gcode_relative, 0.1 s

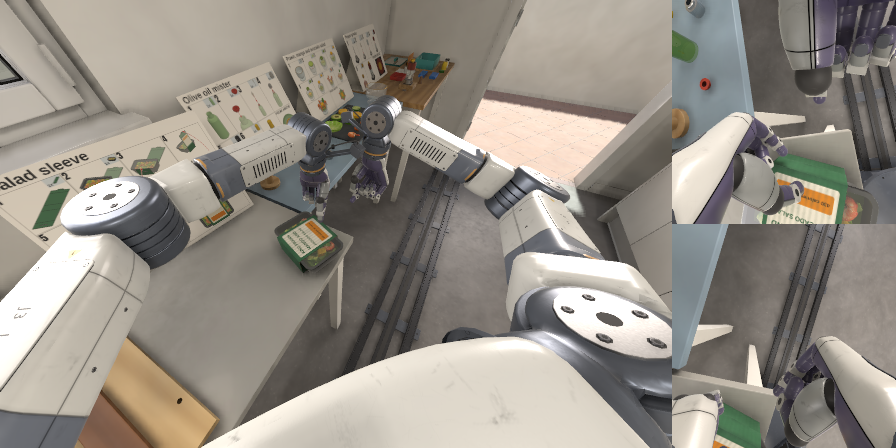R 523 -257 877, -20 62 -75, 24 -72 -66, 0, tips 21 44 80, 17 48 124, 6 43 74, -10 40 66, -22 39 59. L 523 -159 854, -48 24 -84, -75 38 54, 21, tips 17 -22 124, 15 -73 126, 6 -43 74, -10 -40 66, -22 -40 59. Base. Camera 121 -31 1303, 60 -26 -76, -40 -92 0

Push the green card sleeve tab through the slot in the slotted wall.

T1 G91 G1 X1.3 Y-3.7 Z6.2 A-1.4 B-0.5 C0.0 S0.0
T2 G91 G1 X-4.6 Y7.5 Z13.7 A-0.8 B-1.3 C-0.5 S22.3
